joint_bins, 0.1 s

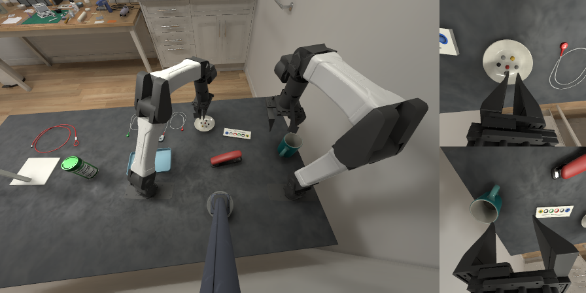R joints 17 -4 96 88 91 17, 257 -231 174, 1 -2 -100, 2 100 -2, 75. L joints 28 42 61 76 90 14, 417 99 56, 1 0 -100, 24 97 0, 16. Camera -93 1 629, 51 1 -86, 1 -100 0

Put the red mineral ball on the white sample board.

128 128 128 128 128 128 255 129 131 128 125 128 129 54
